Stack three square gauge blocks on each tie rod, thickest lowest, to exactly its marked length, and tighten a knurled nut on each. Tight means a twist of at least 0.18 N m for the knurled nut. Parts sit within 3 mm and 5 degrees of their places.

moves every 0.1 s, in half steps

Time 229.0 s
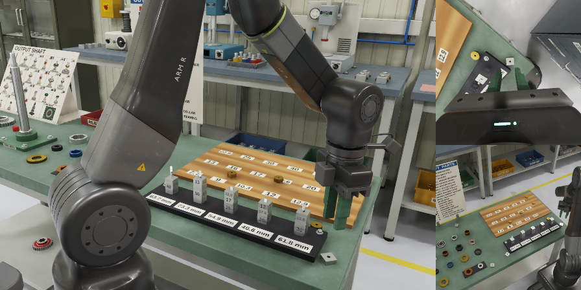C522 R561599401500600500521500402029e501469386

R508574492
R500556500
R498532500
R498514500500500500500
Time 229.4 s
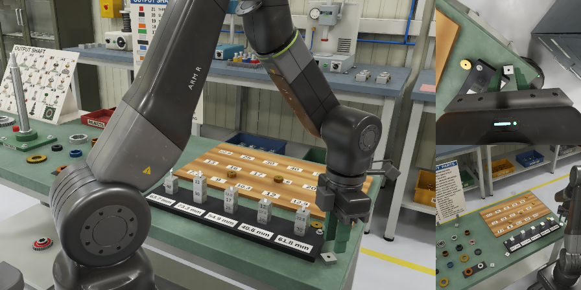C522 R562609400500600500521500402029e510474390

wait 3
R498498499
hold
R496498499
hold
hold
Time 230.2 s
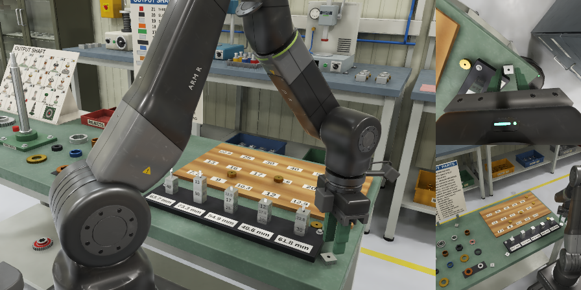C522 R562609400500600500520500402029e510474390

hold
R498518499
R498538499
R500540500
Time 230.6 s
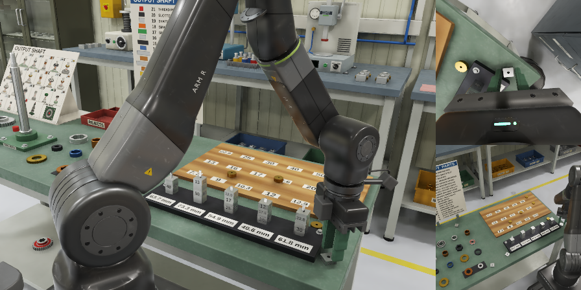C522 R562615400500600500520500402029e513476392

R500528500
R498514500
hold
hold
R498498499500500500471
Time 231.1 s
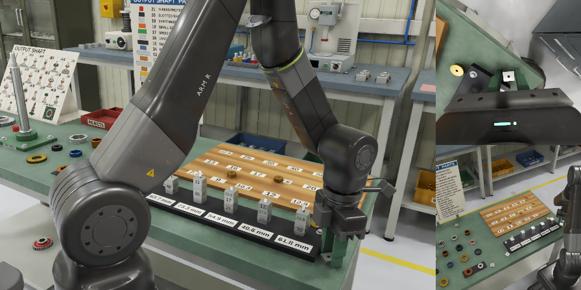C522 R562617400500600500520500402029e516479393

hold
hold
hold
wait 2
R498470500
